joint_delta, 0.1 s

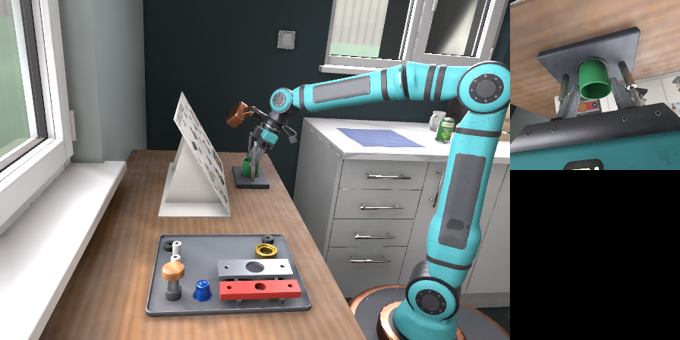R joints 40 -3 111 20 54 -48, 578 -359 68, 43 -1 -90, 2 100 0, 54. Camera 784 800 473, -17 -92 -35, -98 16 8

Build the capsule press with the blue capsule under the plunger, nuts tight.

R500501500500500500512
